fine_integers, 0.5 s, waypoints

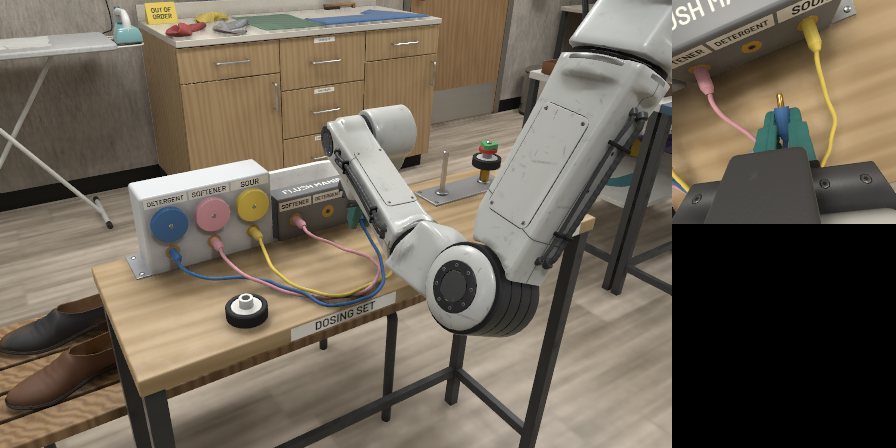R 759 48 867, 45 -9 -89, -19 -98 1, 14. Camera -2 561 1342, 75 -46 -47, -52 -86 1
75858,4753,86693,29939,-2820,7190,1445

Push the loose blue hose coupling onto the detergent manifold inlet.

81937,5506,84093,30430,52,7780,13
